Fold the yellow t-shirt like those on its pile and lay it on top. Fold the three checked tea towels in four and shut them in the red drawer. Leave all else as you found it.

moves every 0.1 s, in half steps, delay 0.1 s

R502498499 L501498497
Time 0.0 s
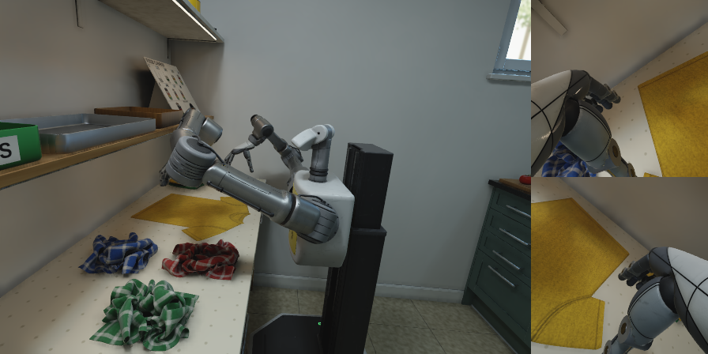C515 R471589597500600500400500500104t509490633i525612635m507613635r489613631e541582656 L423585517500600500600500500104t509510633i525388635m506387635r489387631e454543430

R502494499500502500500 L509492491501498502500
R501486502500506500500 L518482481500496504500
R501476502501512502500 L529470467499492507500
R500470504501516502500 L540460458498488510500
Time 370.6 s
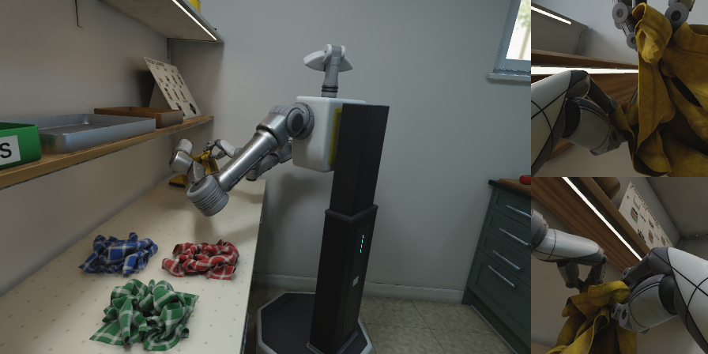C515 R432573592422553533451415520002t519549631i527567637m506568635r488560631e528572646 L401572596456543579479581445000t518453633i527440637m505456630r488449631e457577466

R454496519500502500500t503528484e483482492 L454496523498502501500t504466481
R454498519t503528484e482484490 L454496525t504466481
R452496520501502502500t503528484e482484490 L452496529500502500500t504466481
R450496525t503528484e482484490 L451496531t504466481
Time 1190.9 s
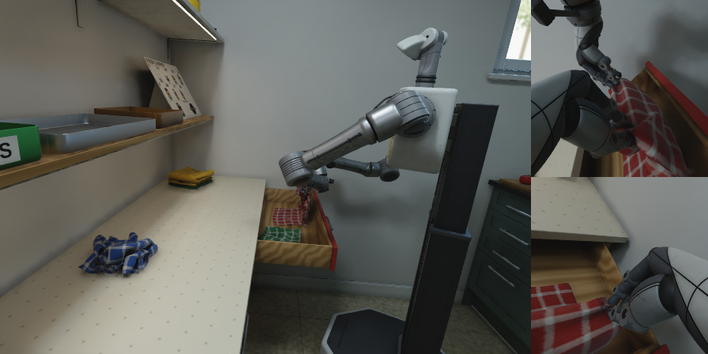C515 R559617657488599495433496574000t518544634i524559635m506558635r489554631e669585634 L558617615483594531494530405001t517461635i525444636m507444636r489448632e529559497

R471508494t501509497 L466508493
R470508496503502501500t501509497 L464510494
R470512496t501509497 L466512498
R470514496500502500500t501509497 L466512498
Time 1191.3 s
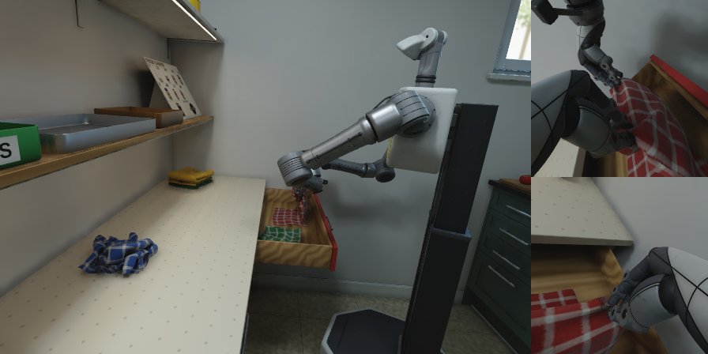C515 R552619657488599495433495574000t518544634i524559635m506558635r489554631e663586633 L551619614484594531494530405001t517461635i525444636m507444636r489448632e527559495

R471516498498504501500t501509497e468500497 L468514497
R472516497498506501500t501509497 L470518496i499507498
R475518498500506500500t501509497 L470520496
R475522498500506500500t501509497 L470522496
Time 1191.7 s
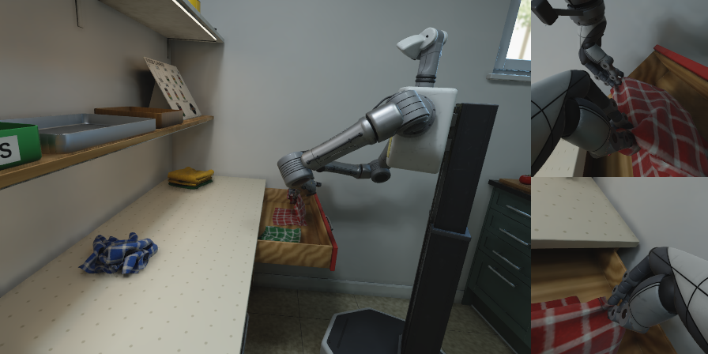C515 R546623657488599494435496576000t518544634i524559635m506558635r489554631e657586632 L543623615484594531494530405001t517461635i525445636m507444636r489448632e528560493

R472522497498506501500t501509497 L470524496e505506502
R475524498498506501500t501509497 L472526497t501492497e507508501
R477524497500506500500t501509497 L475526498t501492498e510514502
R477524497500506500500t501509497 L477526497e512516501
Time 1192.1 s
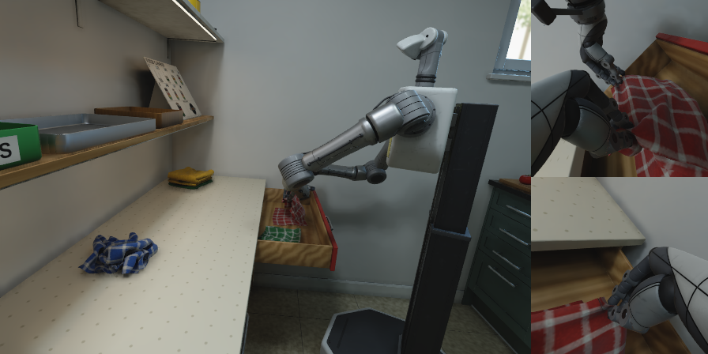C515 R540629657488599493439498579000t518544634i524559635m506558635r489554631e650588629 L537629614484594531494530405001t517461635i526445636m507444636r489448632e529561493

R479526498t501509497 L474524496500496500500t501492498e511512506
R479526498500502500500t501509497 L474526496497494499500t501492498e511510510
R479526498t501509497 L475528498497492497500t501492498
R479530497t501509497 L477528497497492497500t501491497
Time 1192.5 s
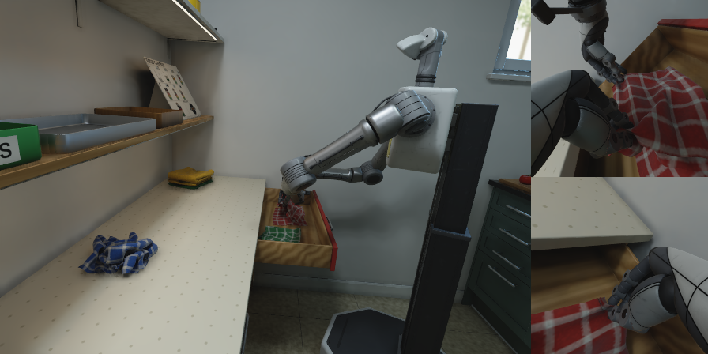C515 R535635657488599493441498581000t518544634i524559635m506558635r489554631e644588627 L531635614484594530496530405001t517461635i526445636m507444636r489448632e531564494

R479530498t501509497 L479528498496494500500t501490497i497508497m500505498
R483528497t501509497 L481530498496494500500t501491497i498507497
R488530497t501509497 L486532498497494499500m500504498
R491530500t501509497 L488532499498494501500t501490497i498508497
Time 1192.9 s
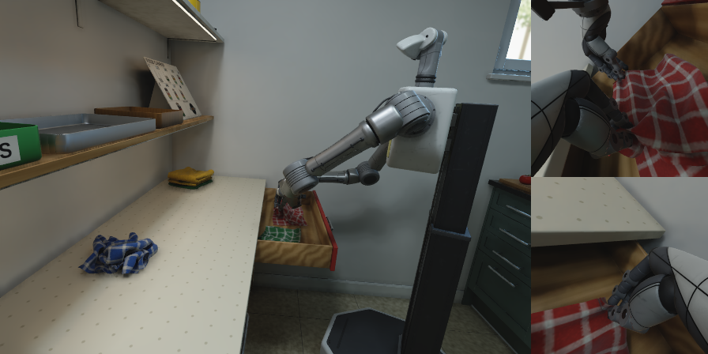C515 R530642656488599493441499581000t518544634i524559635m506558635r489554631e639589624 L526642614484595526502526404000t517461635i526445636m507444636r489448632e534566496

R496528500t501509497 L492530497498496501500t501489497m499505498
R497524499t501509497 L497526497t501488497i497509497
R499518498t501509497 L497522497t501487496
R499512498t501509497 L498516496t501488497
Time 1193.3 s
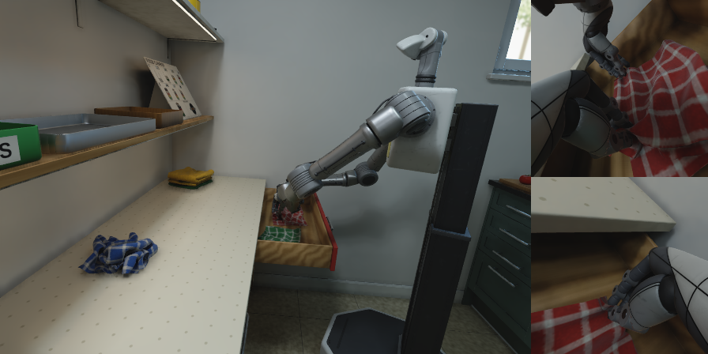C515 R529649657488599493441498581000t518544634i524559635m506558635r489554631e637589622 L524649614484596524505525403000t517461635i526444636m506444637r489448632e539571499

Rt501509497 L501506497t501492498i498507498m500504498
Rt501509497 Lt501492498
R502498499t501509497
Rt501509497
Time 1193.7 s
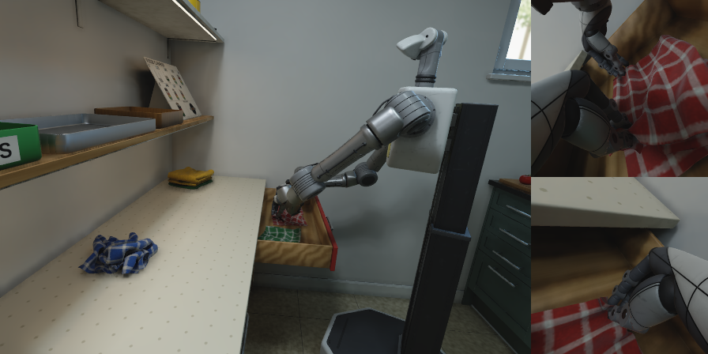C515 R528651657488599493441498581000t518544634i524559635m506558635r489554631e636589621 L524651614484596524504525403001t516461635i525445636m507444637r489448632e541572499

Rt501509497
Rt501509497
Rt501509497
Rt501509497
Rt501509497 L501500497
R502500499t501509497 L502502495
R502504499t501509497 L502504495
R501504497t501509497 L502504495
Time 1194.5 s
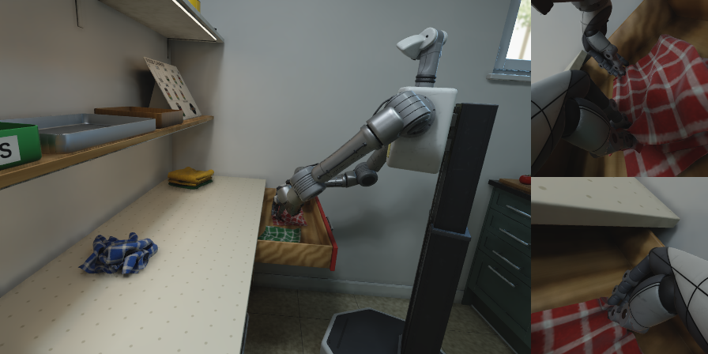C515 R529651657488599493441498581000t518544634i524559635m506558635r489554631e636589621 L524652614484596524505525403001t516461635i525445636m507444637r489448632e541573499

R501504497t501509497 L504506494t501490497i499507498m500505498
R501504497t501509497 L503508492t501489496i498508497
Rt501509497 Lt501488496
Rt501509497 Lt501487496i497510496m499506497
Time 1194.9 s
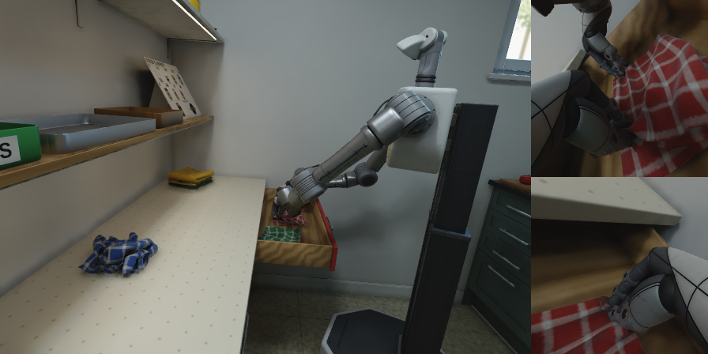C515 R529653656488599493441498581000t518544634i524559635m506558635r489554631e636589621 L524653613484596524505525403001t517461635i526444636m507444637r489448632e542574499

Rt501510497 Lt502486496i497511496
Rt501510497 Lt502485496m499507497
Rt501510497 Lt502485496
Rt500508497r500501501 Lt501487496i497509497m500505497r499499500
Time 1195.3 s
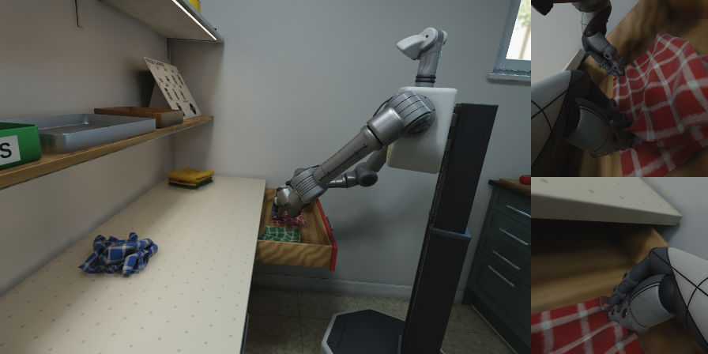C515 R529653656488599493441498581000t518545634i524560635m506558636r489554631e636590621 L524654613484596524505525403000t517461635i526445636m506444637r489448632e542574499

Rt499499498i500501499m500504499r500508501 L500498496498500501500t500497497i499497500m500495498r499491501
Rt498488500i500510500m500513500r500515501 L501498493496500500500t498511499i500484501m500480501r500481501
Rt497483501i500515501m500514500r500520501 L500498491494498501500t497518499i500481499m500478499r500478500
Rm500512501r500512499 L501496493493498499500t497518500i500479499r500480499
Ri500506500r500507499 L501496493i499486498m500492498
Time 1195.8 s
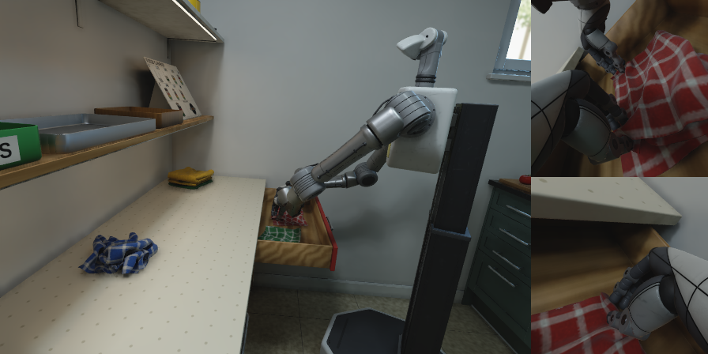C515 R529653657488599493441498581017t516535634i524568635m506569635r489568632e636589621 L524654612483596522505523403023t515469634i525433637m507427637r489431633e541572499

L499496494496500500500
L501498493496500500500i500498500
R500498500 L502498495495500498500
L502498495493500499500
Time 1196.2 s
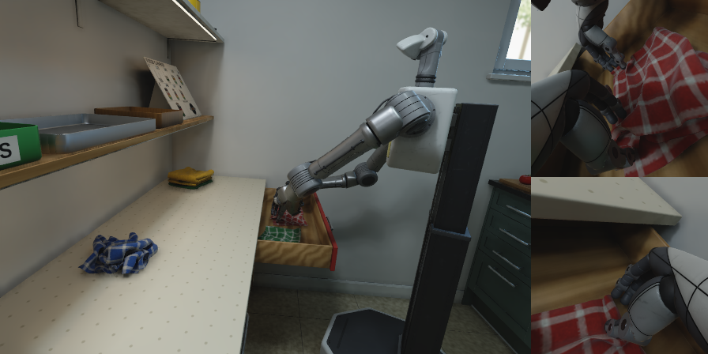C515 R529653657488599493441498581031t515527635i524574635m506574636r489575631e636589621 L524654611484597518506519402044t514479634i525419635m507419635r488419632e538569500

L501498493494498501500
L501496493496498500500
L501496493495500498500
R501496497 L501498493495500498500
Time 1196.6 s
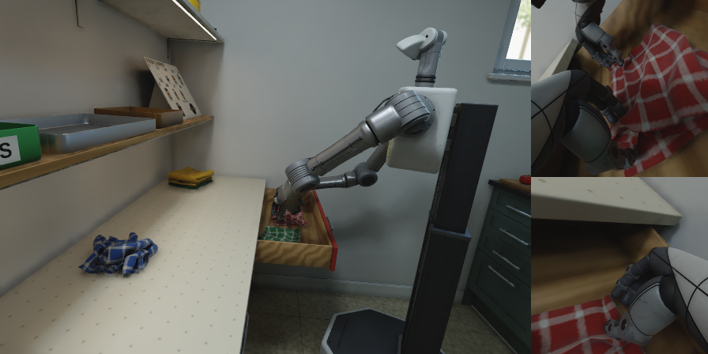C515 R528653657488599493441498581031t515527635i524574635m506574636r489575631e636589621 L524654610484598514507515401044t514480634i525420636m507419635r488419632e536566501

L499498494496500500500
L501498493494500501500
L501498493
L500496496497498499500
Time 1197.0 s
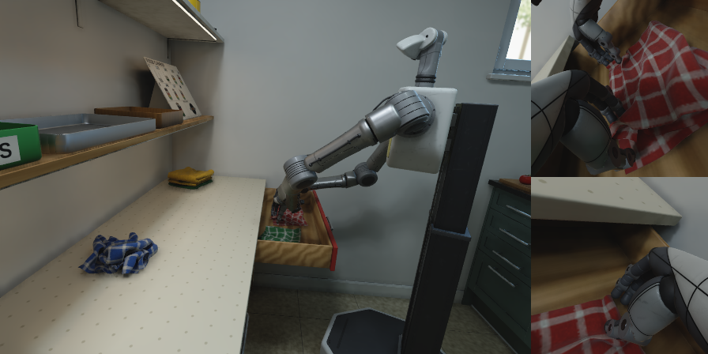C515 R528652657488599493441498581031t515527635i524574635m506574636r489575631e636589621 L524654609485598510507511401044t514480634i525420636m507419635r488419632e533563502

hold
L501498497500500500500
hold
hold
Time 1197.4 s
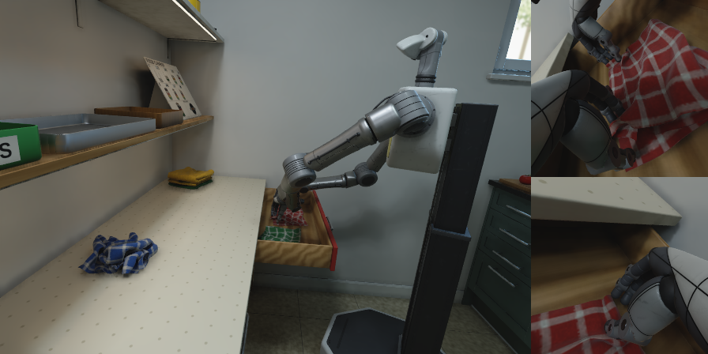C515 R528652657488599493441498581031t515527635i524574635m506574636r489575631e636589621 L524654608485599508507510401044t514480634i525420636m507419635r488419632e533562503

hold
hold
L502498499
L503498501e500494509
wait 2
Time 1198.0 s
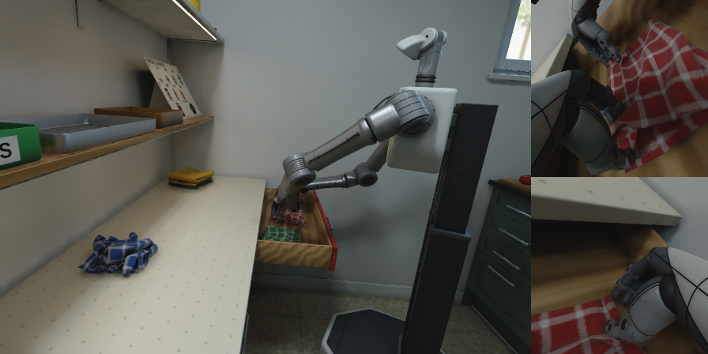C515 R528652657488599493441498581031t515527635i524574635m506574636r489575631e636589621 L524654608485598508507510401044t514480634i525420636m507419635r488419632e533562503

hold
R502486499 L501486497
R502474499 L503474497
R501462497e503492516 L502462495
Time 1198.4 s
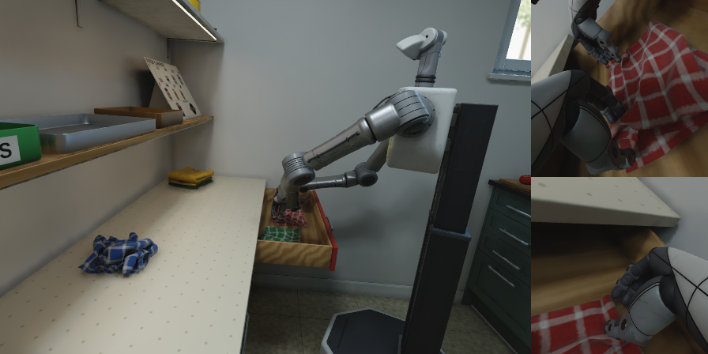C515 R528651657488599493441498581031t515527635i524574635m506574636r489575631e636589621 L524652608485598509507510401044t514480634i525420636m507419635r488419632e532561503

R501454497500498500500 L502454495
R501448497502494499500 L499450492
R502448495502490499500 L500448491501500497500
R504448494504484498500 L500450487
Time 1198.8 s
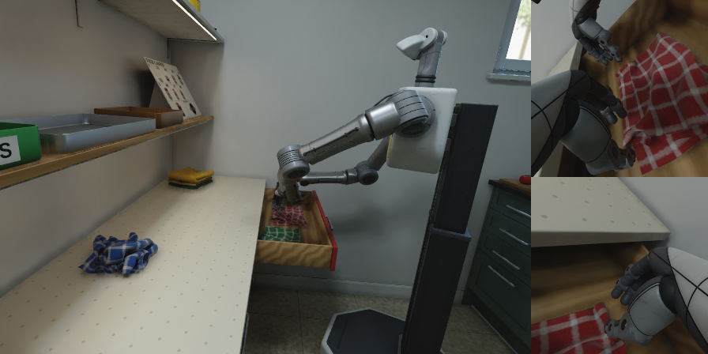C515 R529641656488599494439497579031t515527635i524574635m506574636r489575631e638588625 L524642607485598509507510401044t514480634i525420636m507419635r488419632e526554501

R505450491504482498500 L503450483503502497500
R506450489504480498500 L503450477e473460479
R506450484505480496500 L501450473503500497500
R507450481505480496500 L502452471
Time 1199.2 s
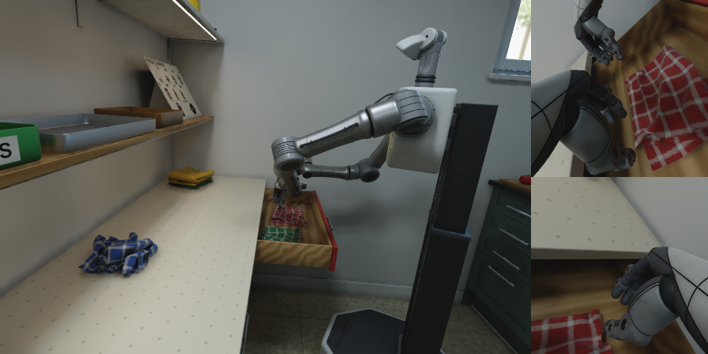C515 R530631655490599496429496570031t515527635i524574635m506574636r489575631e641586630 L525632604487599511507512401044t514480634i525420636m507419635r488419632e521547496

R510452478504480498500 L503454468501500497500
R513454476504480498500 L505454463501502497500
R514454474504480498500 L505456458502502495500
R513456470504480498500 L504458456
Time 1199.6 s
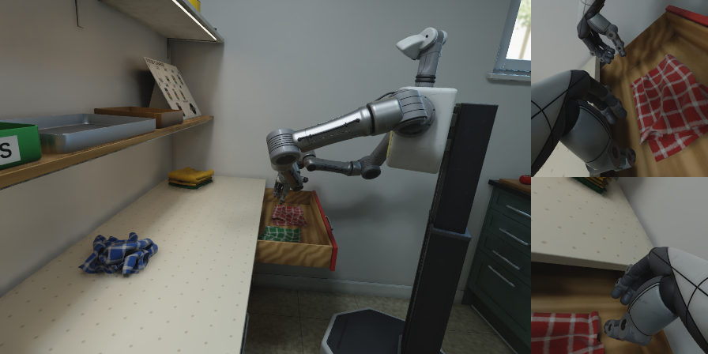C515 R532621650492600498419495558031t515527635i524574635m506574636r489575631e645583635 L525622596489599512507513401044t514480634i525420636m507419635r488419632e516540488

R515458469503482497500e507482525 L503460454501500497500
R515462469503484497500e504482524 L505464454501500497500
R512468473503484497500 L505470458503500497500
R510476478502488499500 L503478468
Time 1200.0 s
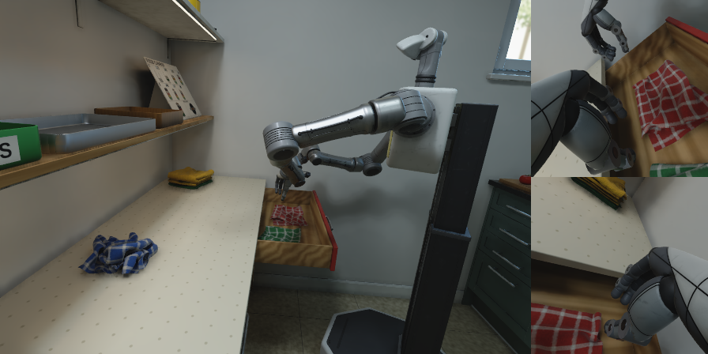C515 R535613644494600500412495547031t515527635i524574635m506574636r489575631e647580640 L526614587491599514507514401044t514480634i525420636m507419635r488419632e513534478

R509482485500492500500 L503486477
R505492491 L503492488
hold
hold
